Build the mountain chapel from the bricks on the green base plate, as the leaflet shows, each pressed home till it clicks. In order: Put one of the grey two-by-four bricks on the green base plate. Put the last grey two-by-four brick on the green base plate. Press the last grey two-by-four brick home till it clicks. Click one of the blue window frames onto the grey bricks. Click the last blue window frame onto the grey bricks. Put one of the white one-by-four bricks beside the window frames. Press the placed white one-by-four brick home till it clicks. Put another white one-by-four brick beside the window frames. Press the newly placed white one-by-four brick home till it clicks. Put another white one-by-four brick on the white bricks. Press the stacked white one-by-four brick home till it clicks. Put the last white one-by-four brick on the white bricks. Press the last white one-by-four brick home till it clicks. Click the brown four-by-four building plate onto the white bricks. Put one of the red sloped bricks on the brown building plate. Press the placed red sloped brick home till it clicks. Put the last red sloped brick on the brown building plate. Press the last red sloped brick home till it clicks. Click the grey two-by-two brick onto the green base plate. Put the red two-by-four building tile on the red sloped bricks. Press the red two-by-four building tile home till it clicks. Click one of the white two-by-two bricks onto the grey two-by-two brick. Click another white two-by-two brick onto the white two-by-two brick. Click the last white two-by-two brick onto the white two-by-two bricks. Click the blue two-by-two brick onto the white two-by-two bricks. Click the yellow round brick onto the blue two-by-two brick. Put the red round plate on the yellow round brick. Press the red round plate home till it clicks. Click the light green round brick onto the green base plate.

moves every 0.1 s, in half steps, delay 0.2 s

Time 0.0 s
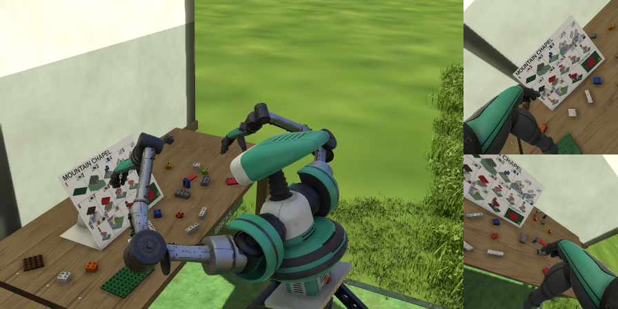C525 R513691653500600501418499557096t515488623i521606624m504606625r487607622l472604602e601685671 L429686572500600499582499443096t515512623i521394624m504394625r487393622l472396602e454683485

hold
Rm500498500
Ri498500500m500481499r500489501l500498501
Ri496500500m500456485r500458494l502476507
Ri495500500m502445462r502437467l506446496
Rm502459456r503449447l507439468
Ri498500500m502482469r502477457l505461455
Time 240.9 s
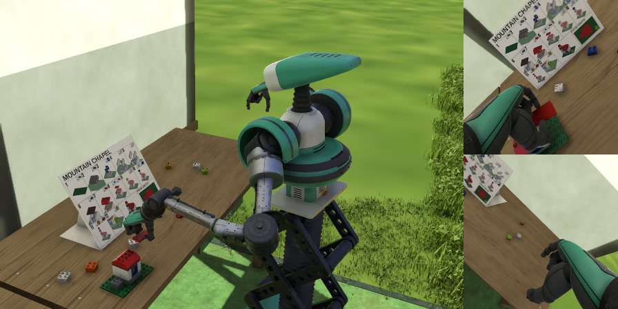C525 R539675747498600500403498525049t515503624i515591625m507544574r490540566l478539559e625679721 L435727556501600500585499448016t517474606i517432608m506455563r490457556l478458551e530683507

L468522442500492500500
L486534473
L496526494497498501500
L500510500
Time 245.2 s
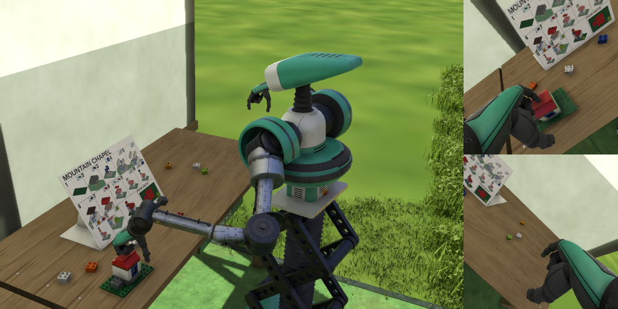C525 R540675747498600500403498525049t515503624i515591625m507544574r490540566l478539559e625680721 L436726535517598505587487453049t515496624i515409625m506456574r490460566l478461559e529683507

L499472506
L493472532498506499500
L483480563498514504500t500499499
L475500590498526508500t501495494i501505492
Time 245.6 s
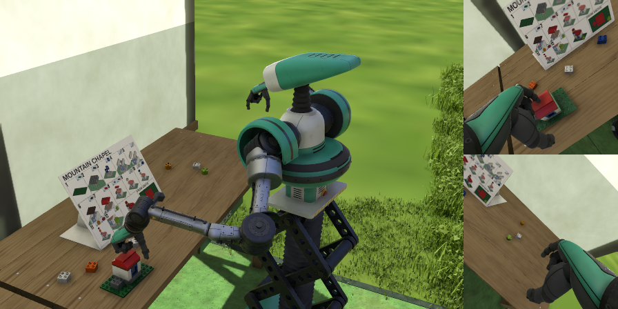C525 R539675747498600501403498525049t515503624i515591625m507544574r490540566l478539559e625679721 L436723536521598504587483453049t515496624i514410626m506456574r490460566l478461559e527682507

L471516606499536511500t501489486i501509487e445486505
L470528614500544513500t500490484i501510483e438486508
L470534614504546515500t500491488i501509489e434484513
L471540612506546516500t501490494i501510494
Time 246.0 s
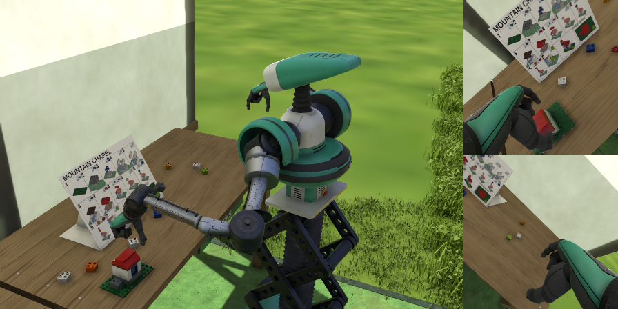C525 R539675747498600501403498525049t515503624i515591625m507544574r490540566l478539559e625679721 L431723552517599499578486439039t516490619i515416619m506456574r490460566l478461559e518680507

L471548606506544516500t501491498i501510499
L475558590505538513500t501496499i501505499
L481562568506530512500i500504500
L489558541505518509500i500502500
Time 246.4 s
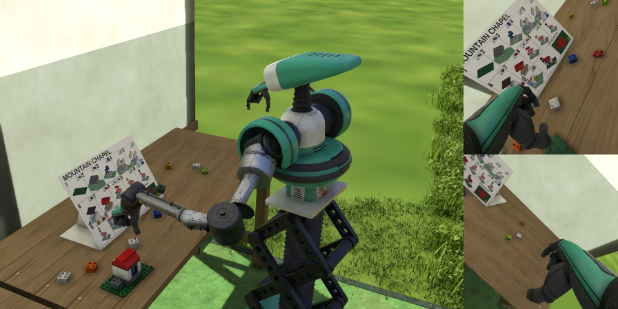C525 R539675747498600501403498525049t515503624i515591625m507544574r490540566l478539559e625679721 L426729572508600497559493419022t516479607i517427608m506456574r490460566l478461559e504676511

L496550518505510504500t500499500
L500530504t500497500
L499512502t500498500i501503499m500500499
Li500501500m499500500
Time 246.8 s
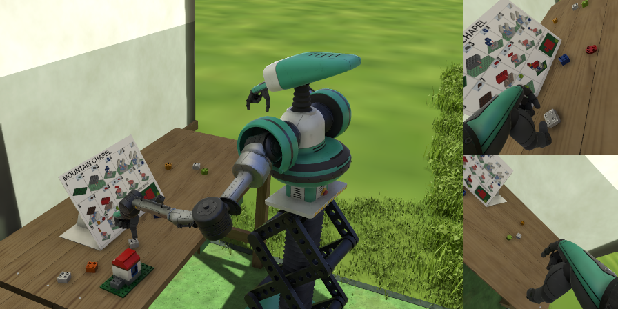C525 R539675747498600501403498525049t515503624i515591625m507544574r490540566l478539559e625679721 L422741584501600498543498410017t517477606i517432608m506456574r490460566l478461559e496676515

L500500500t500499500i500502500
L500502500t500499500i499499500m500500501
L500510500499500502500i500499500
L500520500
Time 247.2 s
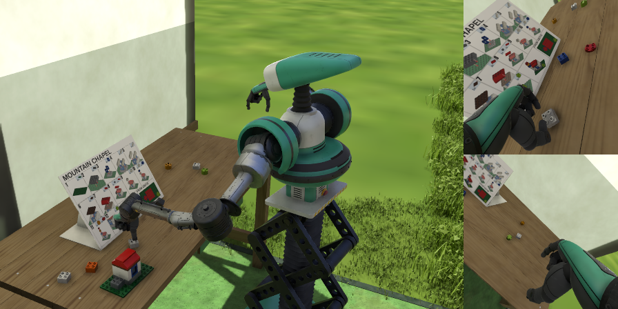C525 R539675747498600501403498525049t515503624i515591625m507544574r490540566l478539559e625679721 L422744585501600500542499409014t517474606i517434608m506456574r490460566l478461559e496677516

L501526498
L498526499500498500500
L500522500
L500516500t500498500i500503500
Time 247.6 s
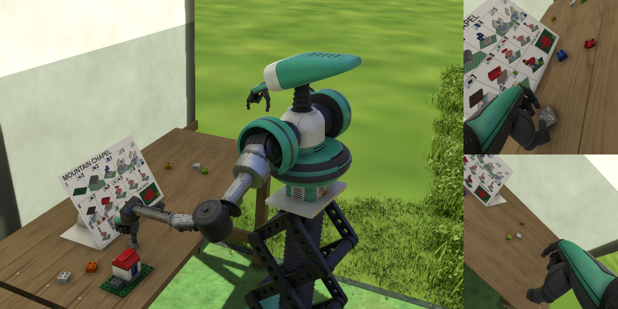C525 R539675747498600500403498525049t515503624i515591625m507544574r490540566l478539559e625679721 L422747585500600499542499409013t517473606i517433608m506456575r490460566l478461559e496679516

L500510500t500495500i500505500
hold
L500502500i501505500
Lt500501499i500501499
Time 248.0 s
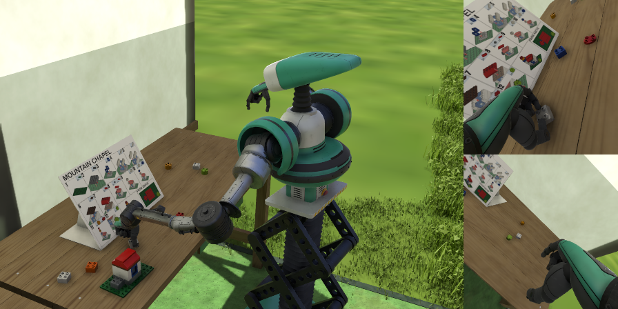C525 R539675747498600500403498525049t515503624i515591625m507544574r490540566l478539559e625679721 L422751585500600499542499409009t517470606i518436608m506456575r490460566l478461559e497681517

Lt501499498i501503498m500500498r500500499l501500499
Lt501495497i501505497m500500497r500500497l501500497
Lt500497499i500503499m500500497
Lt500499499i500502499m500500497r500500497
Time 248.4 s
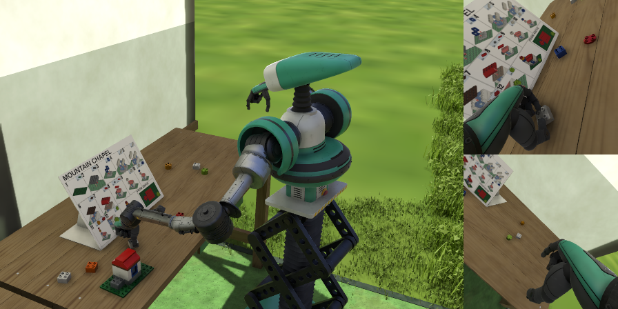C525 R539675747498600500403498525049t515503624i515591625m507544574r490540566l478539559e625679721 L422751585500600499542499409008t517470606i518438607m506456574r490460566l479461559e497681517

L500496500m500500497r500500497l500500498
L500474500m500500497l500500498e496478489
L499444497500498500500m500500497r500500497l500500498e498464481
L494412486500492500500e505460476
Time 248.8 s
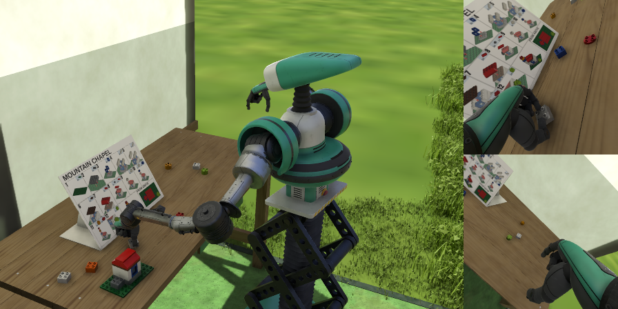C525 R539675747498600500403498525049t515503624i515591625m507544574r490540566l478539559e625679721 L422751585501600499542499409008t517470606i518437607m506456570r490460561l479461556e497681517

L488394470500486500500t500499500m500500497r500499498l500499498
L474398443500480500500t500498500i501503499
L462412417498474499500t500497499i501504499m500499497r500499498
L453440395499472497500i501505498r500499498l500499498
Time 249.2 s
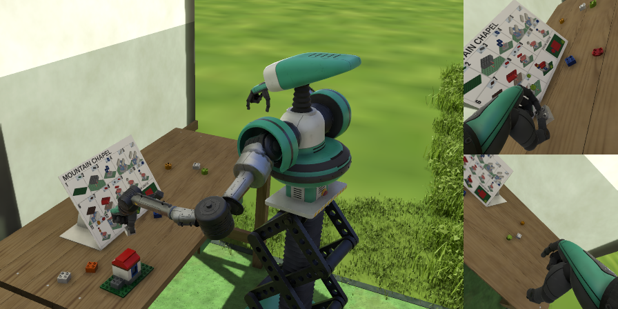C525 R539675747498600500403498525049t515503624i515591625m507544574r490540566l478539559e625679721 L421736582500600499547499412008t518470606i518438607m506456567r490460559l479460554e498674513

L447466384501470498500t500496498m500499498
L447488375500470500500t500495497i501506497r500499499e508502497
L452496373500468500500i501507497r499499499e506498496
L474500370498470499500e516504494
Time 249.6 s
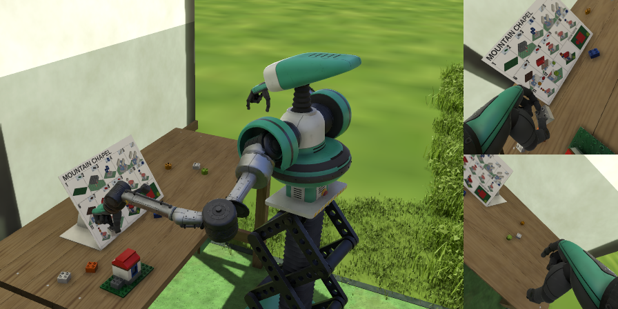C525 R539675747498600500403498525049t515503624i515591625m507544574r490540566l478539559e625679721 L410722559501600500565499424008t517469606i518438608m506455563r490459557l478459551e502675511

L501506374498470499500r500499499e533516491
L546518404499472502500t500493497i501509496e571534485
L582538440499472502500e602544487
L579566469498478499500
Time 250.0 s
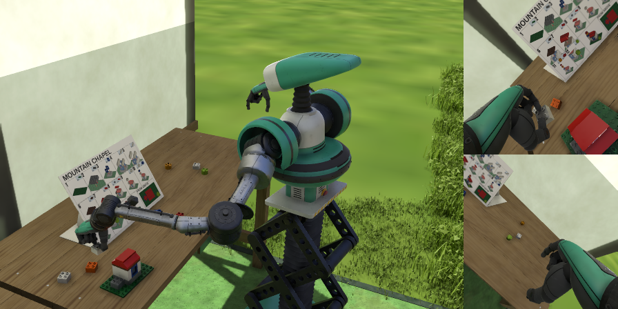C525 R539675747498600500403498525049t515503624i515591625m507544574r490540566l478539559e625679721 L407722534501600500580499439008t517469606i518437608m506455563r490458556l478459551e505676510

L548586488498482499500
L520586496i501508497l500499500
L504566500500496500500t500496498i501506498
L500534500r499500500
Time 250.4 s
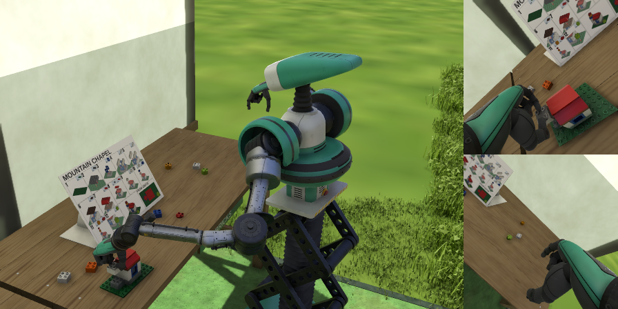C525 R540675747498600500403498525049t515503624i515591625m507544574r490540566l478539559e626679721 L420736528501600499588499452008t517469607i518438608m506455563r490457556l478459551e522684509

L500512500t500497498i501505497m500500501r500500501l501501501
hold
Lm500501502r500500502l501501501
Li501505498
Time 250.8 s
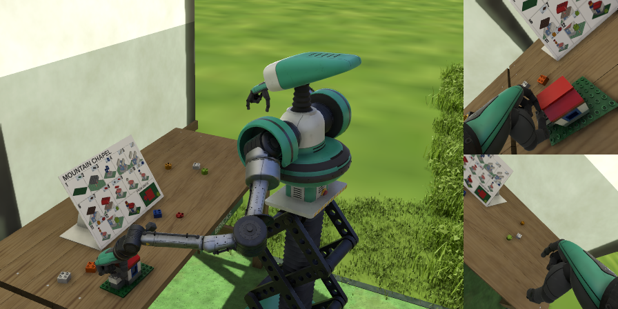C525 R539675747498600500403498525049t515503624i515591625m507544574r490540566l478539559e625679721 L420743528501600500588499453008t517469607i518438608m506455563r490457556l478458551e523686510

hold
L501500503
L505498509
L504500511
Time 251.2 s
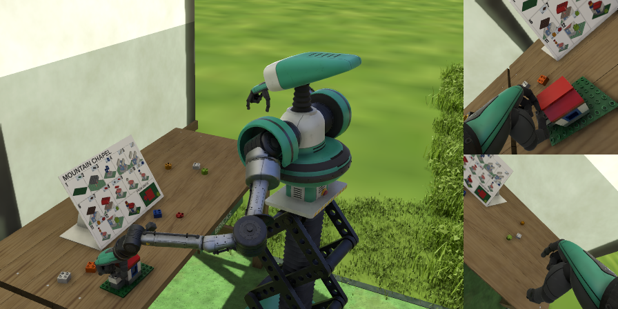C525 R539675747498600501403498525049t515503624i515591625m507544574r490540566l478539559e625679721 L420743528501600500588499452007t517469607i518438608m506456565r490457558l479459552e523686510

L501502507
L499506502
L500508500
L501510498
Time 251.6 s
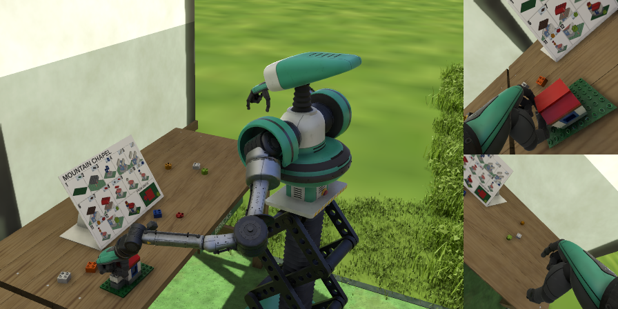C525 R539675747498600500403498525049t515503624i515591625m507544574r490540566l478539559e625679721 L421743530501600499588499452007t517469607i518438608m506456565r490457558l479459552e523687510

L503514499
L503516499i501506497
L504522497498498499500t500496499i501507497m500499499r500500499
L503526495t500495499
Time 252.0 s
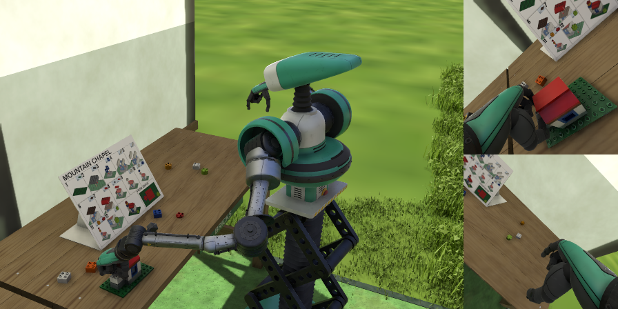C525 R539675747498600500403498525049t515503624i515591625m507544574r490540566l478539559e625679721 L421744530500600500588500452007t517469606i518438608m506456565r490457558l479459552e523687510

L504526495t500494498i501508497m500499498r500500498l500499499
L504528495t501493497
Lt501492497i502509497
hold
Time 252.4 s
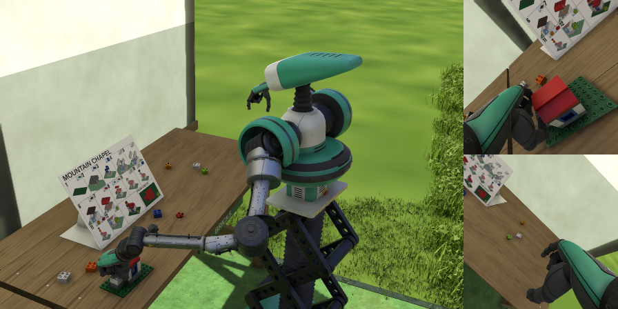C525 R540675747498600500403498525049t515503624i515591625m507544574r490540566l478539559e625679721 L421745530499600499588500453008t517469606i518437607m506455564r490457557l478458552e523688511

hold
L504518497
L503510499t501494498i501507498
L500502500t500498499i500503499
L500496500t500501500i500499500
L500494500t500502500
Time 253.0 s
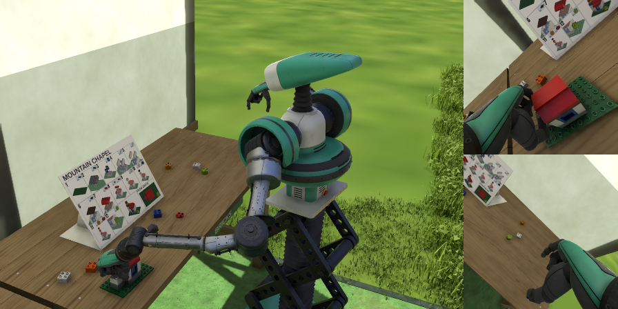C525 R540675747498600500403498525049t515503624i515591625m507544574r490540566l478539559e625679721 L421745529500600499588500453008t518469606i518437607m506455563r490457556l478458551e524688511

L500492500t500503500i500498500
L502484501i500498500m500500501r500500501l500500501
L496472498i500498500m500501505r500501502l501502503
L476462484503496499500t500501500i499498500m500500506r500502506l500501503e477482491
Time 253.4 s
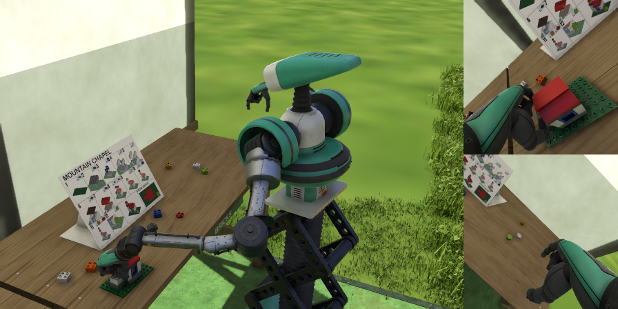C525 R539675747498600500403498525049t515503624i515591625m507544574r490540566l478539559e625679721 L421744529500600499588499453011t518471606i518436607m506455563r490457556l478458551e523687510

L450458470503492499500m500500506r500501504l500502505
L423472452504484497500m500500505l500501503
L403486447505478498500i500500501m500501504r500500502
L390496465506472496500m500501504l501500502
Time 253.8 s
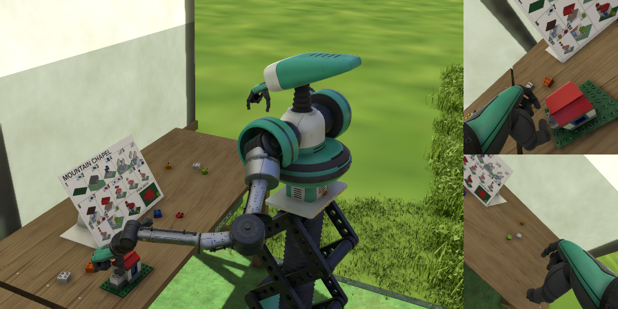C525 R539675747498600500403498525049t515503624i515591625m507544574r490540566l478539559e625680721 L418739527501600500589499455013t518473606i518434607m506455568r490459560l478460554e519684509

L385498494505470498500r500500502
L396498528504470500500r500500502
L412500553504472500500r500500502l500500502
L426510567504476500500r500500502
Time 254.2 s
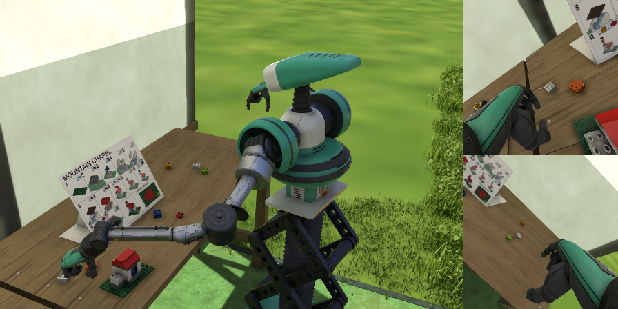C525 R539675746498600501403498525049t515503624i515591625m507544574r490540566l478539559e625679721 L398736520503600504595498469013t518473606i517433608m506456574r490459563l479461557e499678514

L434520568504480502500
L454534555504486502500r500501501
L475542534502492501500
L490536515
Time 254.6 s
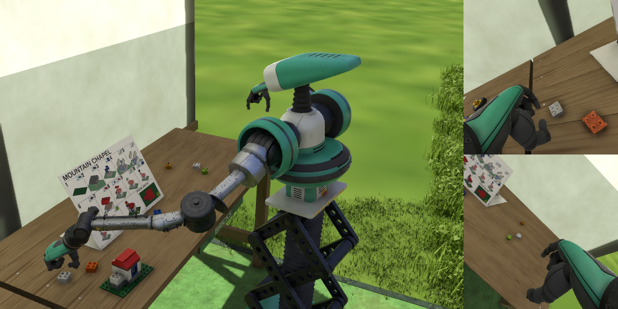C525 R539675747498600501403498525049t515503624i515591625m507544574r490540566l478539559e625679721 L379738532503600508599498489013t518473606i518434608m506456574r490459565l478461560e485677525

hold
hold
L502500501
hold
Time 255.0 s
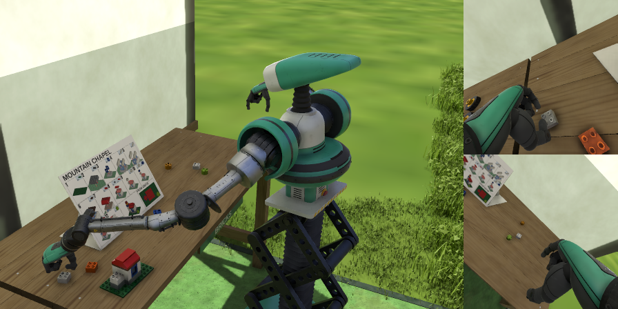C525 R539675747498600501403498525049t515503624i515591625m507544574r490540566l478539559e625679721 L376744537503600509600498492013t518473606i518434608m506456574r490460566l478461560e481680531

L502508501500502500500
L502518501501504503500
L502526501502504501500
L501528498
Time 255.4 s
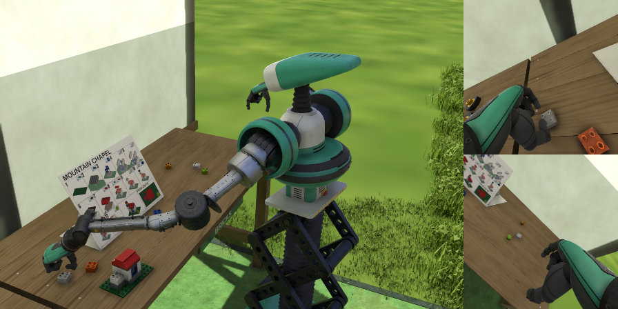C525 R539675747498600501403498525049t515503624i515591625m507544574r490540566l478539559e625679721 L376744537502600509600498492013t518473606i518434608m506456574r490460566l478461560e481680531

L500524500
L502518501t500499501i500501500
L500510500t500495501i500505500
L501506498t500495500
